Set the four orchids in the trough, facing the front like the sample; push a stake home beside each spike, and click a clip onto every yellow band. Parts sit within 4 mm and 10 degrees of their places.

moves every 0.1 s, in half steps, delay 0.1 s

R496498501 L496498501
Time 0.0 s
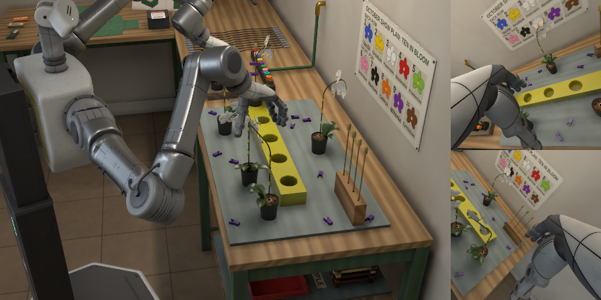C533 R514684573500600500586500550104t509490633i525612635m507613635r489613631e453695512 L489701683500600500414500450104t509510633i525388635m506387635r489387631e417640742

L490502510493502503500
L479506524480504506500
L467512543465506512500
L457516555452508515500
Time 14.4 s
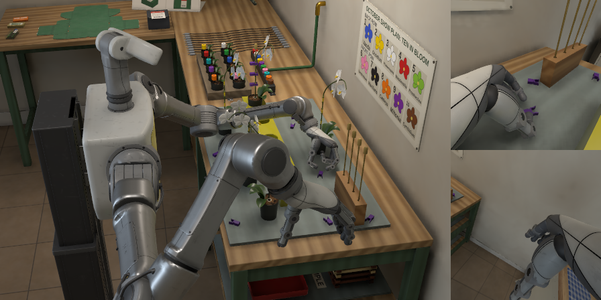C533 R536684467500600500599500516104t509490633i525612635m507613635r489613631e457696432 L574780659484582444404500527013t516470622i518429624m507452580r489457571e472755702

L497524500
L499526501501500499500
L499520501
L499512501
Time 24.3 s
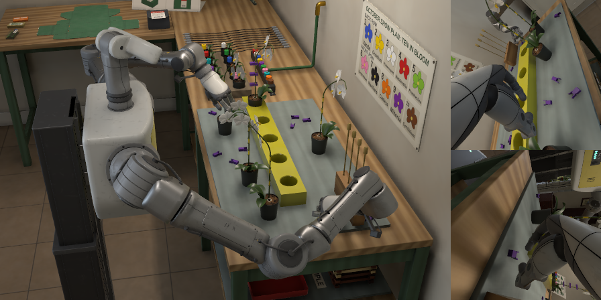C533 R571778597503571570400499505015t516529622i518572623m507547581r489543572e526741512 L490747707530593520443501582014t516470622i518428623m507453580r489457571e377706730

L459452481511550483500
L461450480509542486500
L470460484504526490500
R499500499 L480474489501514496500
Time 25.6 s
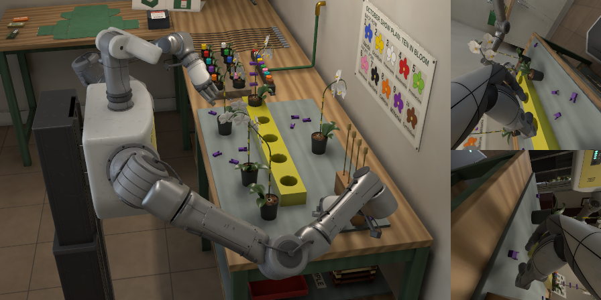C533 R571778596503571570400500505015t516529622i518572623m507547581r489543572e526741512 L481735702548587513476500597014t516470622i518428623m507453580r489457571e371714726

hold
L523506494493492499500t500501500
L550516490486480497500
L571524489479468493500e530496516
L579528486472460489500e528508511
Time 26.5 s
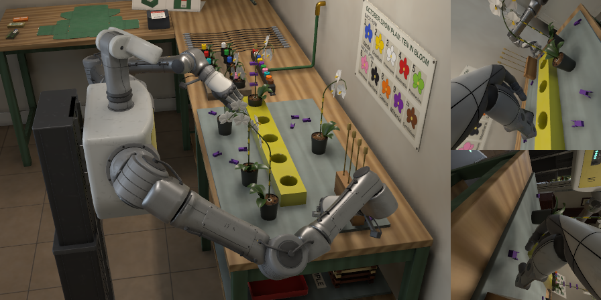C533 R571778596503571570400500505015t516529622i518572623m507547581r489543572e526741512 L503743699552585506445529578014t516471622i518428623m507453580r489457571e379717729

L571522469452464486500
L575520459449468488500
L579516447448474495500
L587512434446478503500
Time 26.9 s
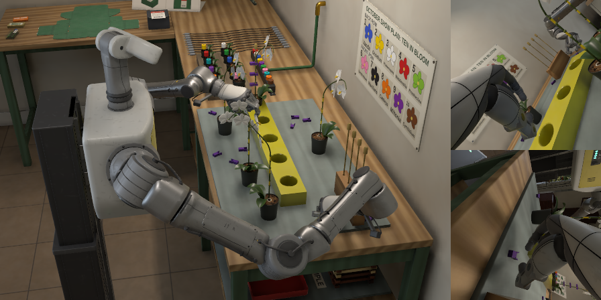C533 R571778596503571570400500505015t516529622i518572623m507547581r489543572e526741512 L518748693559580492431555547014t516471622i518428623m507453580r489457571e388743723

L592510426446484511500
L595512417448492518500e638592434
L598516417455498525500
L599520421463502528500
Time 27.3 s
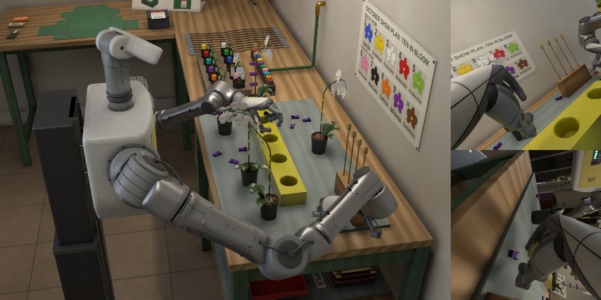C533 R571778596503571570400500505015t516529622i518572623m507547581r489543572e526742512 L540752676553577465422560514014t516471622i518428623m507453580r489457571e420770707

L602526427473508532500
L604534428479512535500
L605542433486514537500
L605546438494514537500e642466472
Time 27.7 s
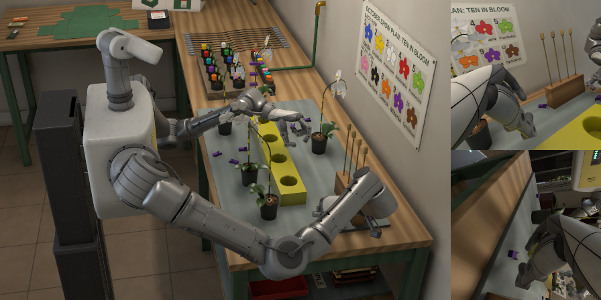C533 R571778596503571570400500505015t516529622i518572623m507547581r489543572e526742512 L560759660531579447410542509014t516471622i518428623m507453580r489457571e448768703

L606550443503516537500
L605552444507516535500
L595550448511514534500
L582544455514512528500
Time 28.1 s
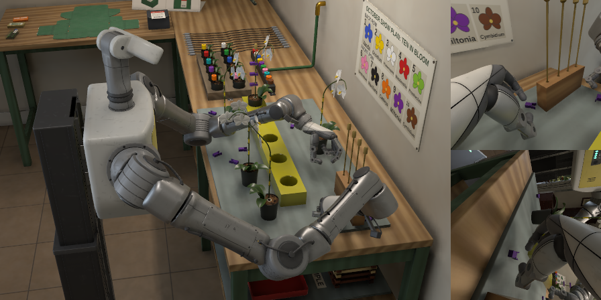C533 R571778596503571570400500505015t516529622i518572623m507547581r489543572e526741512 L579769650506583445404520519014t516471622i518428623m507453580r489457571e469761698

L560534466517508520500
L537526478514504511500
L517514489508502506500
L504502496
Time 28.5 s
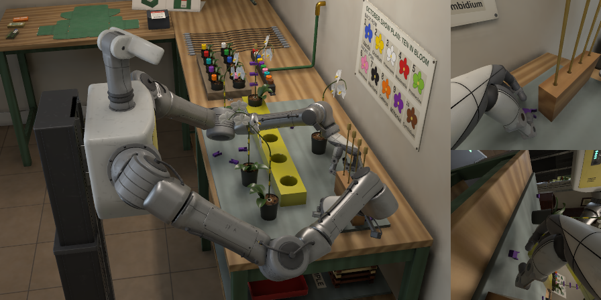C533 R571778596503571570400500505015t516529622i518572623m507547581r489543572e526741512 L592778643488588453404501527014t516471622i518428623m507453580r489457571e488751689

hold
hold
L497508500
L497520500500498500500
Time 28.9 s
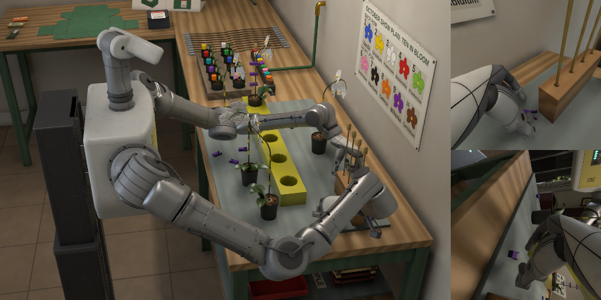C533 R571778596503571570400500505015t516529622i518572623m507547581r489543572e526741512 L592778643487588455404500527014t516471622i518428623m507453580r489457571e489750688

L497528500500496500500
L499526499
L497520500
L497510500
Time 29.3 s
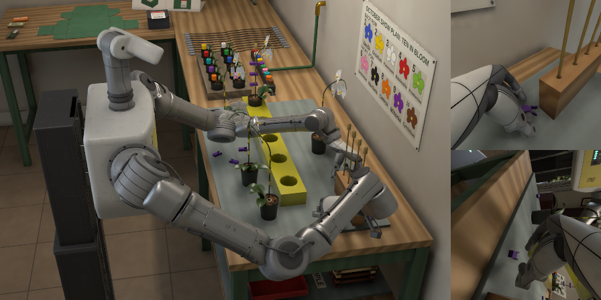C533 R571778596503571570400500505015t516529622i518572623m507547581r489543572e526741512 L592784643488588454403500526014t516471622i518428623m507453580r489457571e488753687

L497504500
hold
Li500500501
Lt500500501
Lt500499501i500501501
Lt500496500i500504500
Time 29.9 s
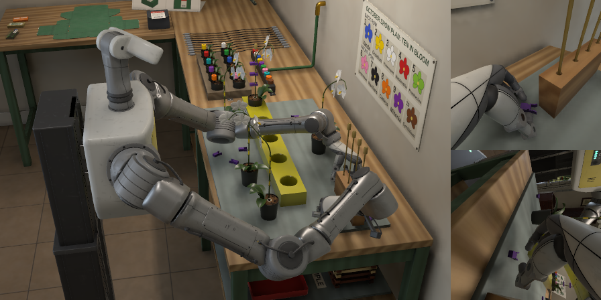C533 R571778596503571570400500505015t516529622i518572623m507547581r489543572e526741512 L592785643488588454403500525014t516471622i518428624m507453580r489457571e488753687

Lt501495500i501505500
hold
Lt501496500i501505500
Lt501496500i500505500
Li500505500
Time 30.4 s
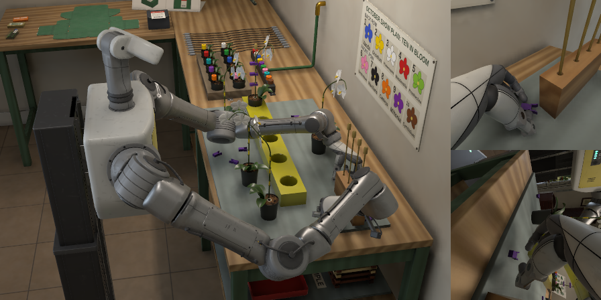C533 R571778596503571570400500505015t516529622i518572623m507547581r489543572e526741512 L593785643489588454403501525008t517467622i519431624m507453580r489457571e488753687

Lt501496500i500505500
Lt500496500i500505500
Lt500496501i500505500
Lt500497499i500505498
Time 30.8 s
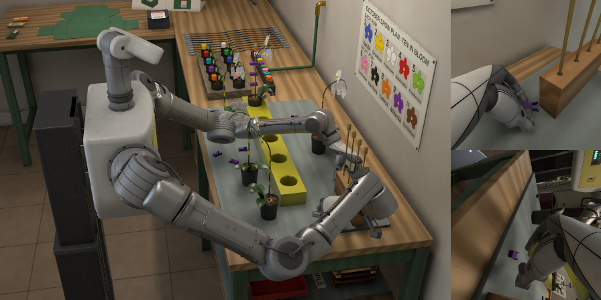C533 R571778596503571571400500505015t516529622i518572623m507547581r489543572e526741512 L593785643489588454403501525002t518462622i519434624m507453580r489457571e488753687

Lt501487494i503516492m500500497r500499498
Lt502477488i505524485r500500497
Lt503474487i506526484m500500496r500500497
L497498500t503474487m500500497r500500497
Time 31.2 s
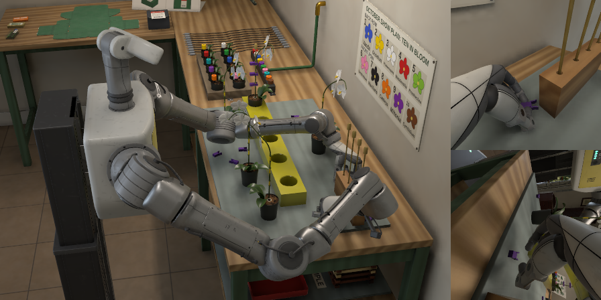C533 R571778596503571570400500505015t516529622i518572623m507547581r489543572e526741512 L592785643488588454403500526000t518460621i519436623m507453578r489456569e488753687

L497484500t503474488i505525485m500500497r500500497
L496468501500496500500t503474487m500500497r500500497
L489450508500484500500t502478490i504520488m500500497r500500497
L476440521500470503500t501484493i503516492m500500497r500499497
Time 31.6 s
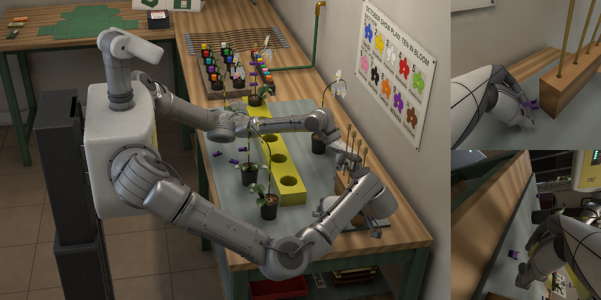C533 R571778596503571570400499505015t516529622i518572623m507547581r489543572e526741512 L592782643489588454403500524000t518460622i519437623m507453574r489456566e488752688

L459426538497458506500t501487495i502512494m500500497r500499497
L445414552494452506500t501484493i502515492m500500497r500499497
L437408565493448507500t502481492i503518490m500500497r500499498
L432410570491450508500t502479490i504520488m500499498
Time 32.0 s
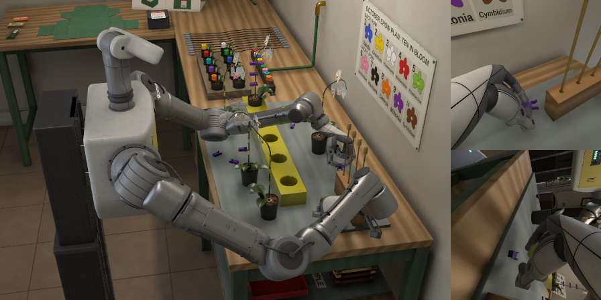C533 R571778596503571571400499505015t516529622i518572623m507547581r489543572e526741512 L584765652502587451400497492000t518460622i519437623m507453570r489455561e477756697

L430414572491452508500t503476488i505522486r500498499
L432416573494454508500t503474486i506525484m500499499
L429416576494454508500t503474487
L427418577493456507500t503474487
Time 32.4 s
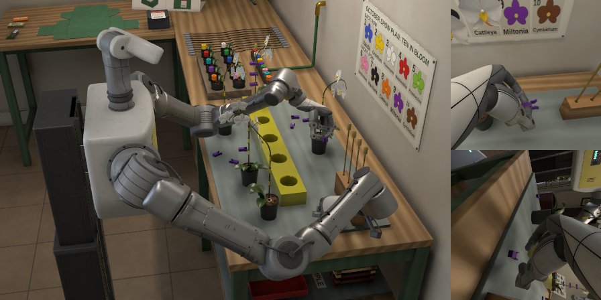C533 R571778596503571570400499505015t516529622i518572623m507547581r489543572e526741512 L572750666514585449408492462000t518460622i519437623m507452568r489453560e470755703

L427424580493458507500t503474487
L426426582494460508500t503474487e476464547
L427430583494460508500t503474487i505524485e454430579
L426432584494462508500t503473487e425398606
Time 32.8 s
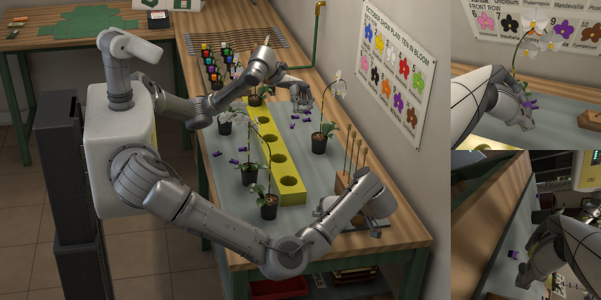C533 R571778596503571570400499505015t516529622i518572623m507547581r489543572e526741512 L558734682527583451425486436000t518460622i519437623m507452568r489453560e464751712

L423436590494464508500t503474487e405372608
L422440592494466508500t503474486e395374590
L422446592494468508500t503474486e398388565
L425452592497470508500t503474486e405408543
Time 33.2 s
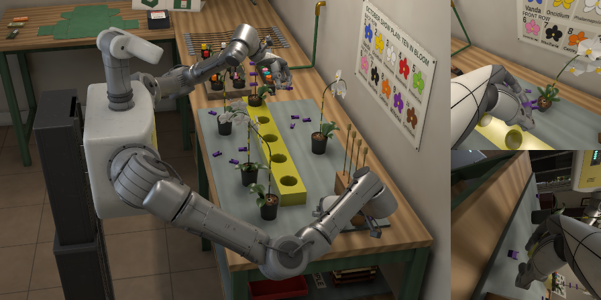C533 R571778596503571570400500505015t516529622i518572623m507547581r489543572e526741512 L541719704536582456448479417000t518460622i519437623m507452568r489453560e439722735

L425460594499472510500t503474487e408418529
L425464597497472511500t503474487e416440518
L423472599497474511500t503474487e422448510
L425480600499476510500t503474487e428464504
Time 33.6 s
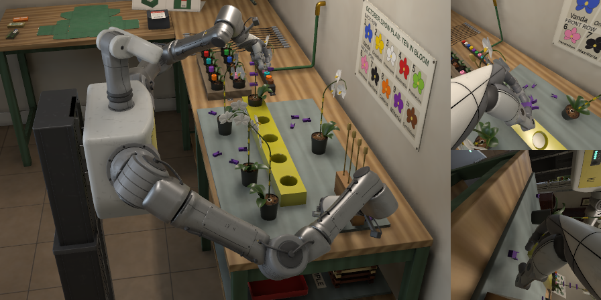C533 R571778596503571570400499505015t516529622i518572623m507547581r489543572e526741512 L525712724539584462468473409000t518460622i519437623m507452568r489453560e421709740

L423490601500476511500t503474487e435478500
L423502601500478511500t503474487e441484497
L426516601501480510500t503474487e449502494
L429532599504480510500t503474487
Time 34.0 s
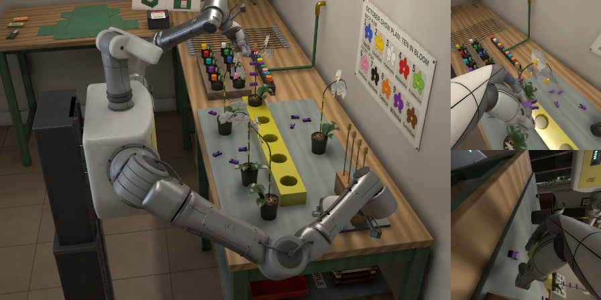C533 R571778596503571570400500505015t516529622i518572623m507547581r489543572e526742512 L512710743539585466483471406000t518460622i519437623m507452568r489453560e410706739

L433556589507480510500t503474486
L439580577510482507500t503474486
L452600556513484504500t503474486
L464616535517486500500t503474486
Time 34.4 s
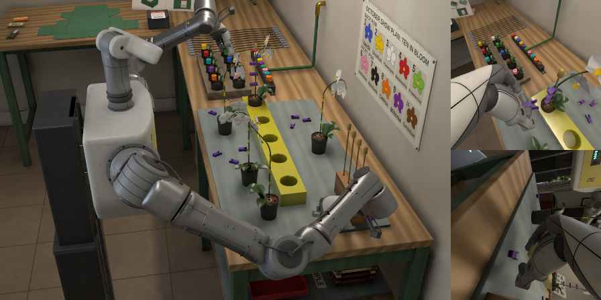C533 R571778596503571570400500505015t516529622i518572623m507547581r489543572e526741512 L498721763539589474497473404000t518460622i519437623m507452568r489453560e401714737

L479628513520486497500t503474486e456574467
L487632499520488494500t503474486e462582462
L494630486520490494500t503474486e478590457
L500630480518490493500t503474486e486594452
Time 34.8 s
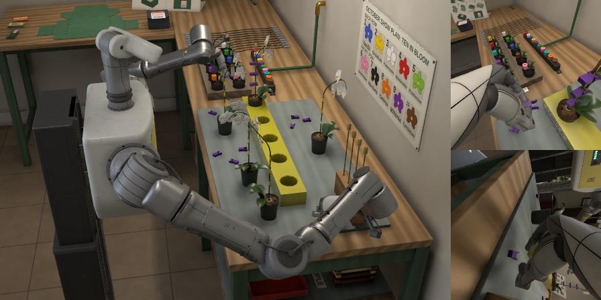C533 R571778596503571570400500505015t516529622i518572623m507547581r489543572e526741512 L493746768542590489506485401000t518460622i519437623m507452568r489453560e392729730

L506624475518490493500t502476488i504522487
L507618473516492493500t503474486i505524485
L506598477511492494500t502476488i504523487
L503574486506492497500t502478490i504520489e507546470
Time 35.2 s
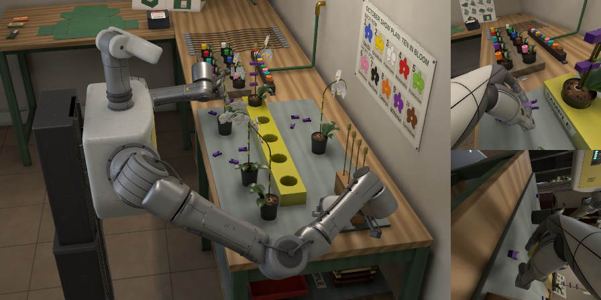C533 R571778596503571570400500505015t516529622i518572623m507547581r489543572e526741512 L495775764546589504513498401000t518460622i519437623m507452568r489453560e389751718

L501548493t502481491i504518491e507524484
L499530499t501486494i502513494m500499499r499500499e503514492
L497514500t501488495i502511495
Lt501488495
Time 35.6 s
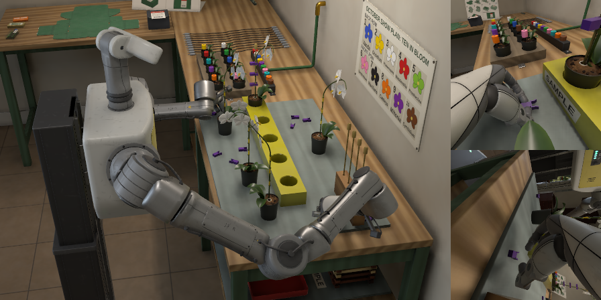C533 R571778596503571570400500505015t516529622i518572623m507547581r489543572e526741512 L495785763547588507516500401000t518460622i519437623m507451567r489453560e390754715

Lt501485494i502513494r500500501
Lt501482492i503516492m500501501
Lt501485494i502513494m500500501
Lt500495498i501505498m500499500r500500499
Lt500501500i500499500m500499499
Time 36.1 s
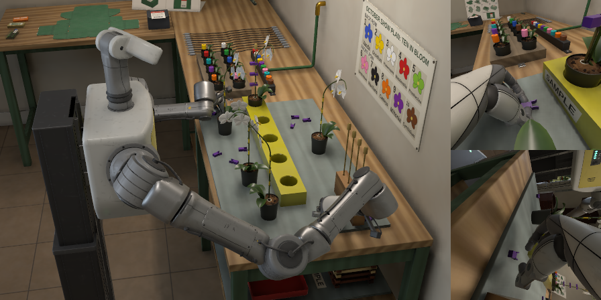C533 R571778596503571570400500505015t516529622i518572623m507547581r489543572e526741512 L495785763547588507516500401000t518460622i519437623m507451568r489453560e390755715

hold
Lt500501500i500499500
Lt500501500i500499500
Lt499503500i499496500
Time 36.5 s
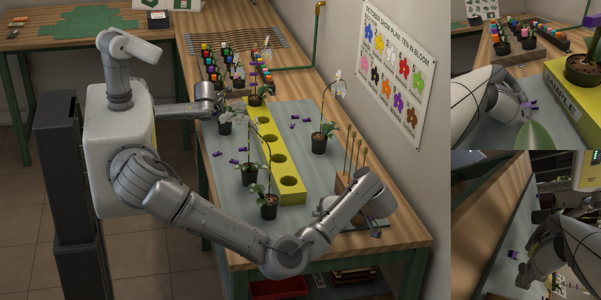C533 R571778596503571570400500505015t516529622i518572623m507547581r489543572e526741512 L495785763547588507516500401003t518462621i519436622m507450567r489453559e390755715

Lt499509501i499492501m500502504r500502503
Lt498510501i498491501m500501506r500502505
Lt498511502i498491502m500503508r500501505
L499496499t498509502i498492502m500502508r501501506
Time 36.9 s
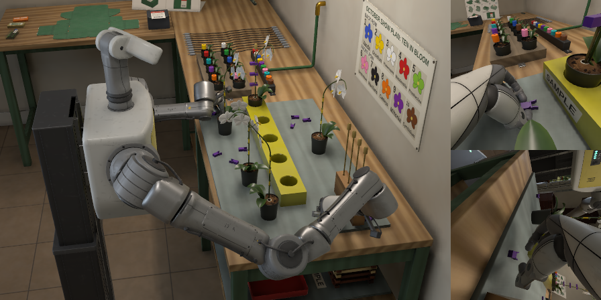C533 R571778596503571570400500505015t516529622i518572623m507547581r489543572e526741512 L495785763547588507516500401010t517467621i518430622m507452571r489455563e389755715

L497478497t499508502m500500506r501501506
L497460497501500499500t499504501i499497501m500499505r500502506
L497464497t501495499i501505499
L499484496t501484496i502515495m500500499r500500499
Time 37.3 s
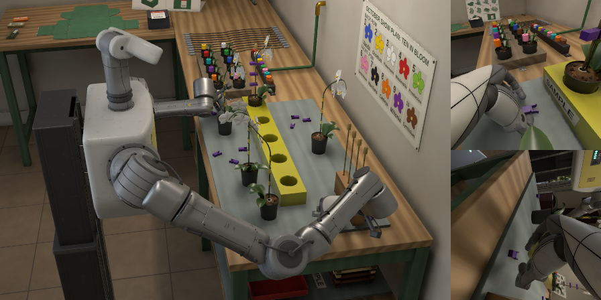C533 R571778596503571570400500505015t516529622i518572623m507547581r489543572e526741512 L495780763547588508516500401018t516473622i517425624m507453580r489457570e389753716

Lt500497500i500502500m500500501r500500501
Lt500495499i501505499m499500500r500499500
L496496501t499506501i499495502m500500502r500500502
L477488517500504497500t499507501i499494501
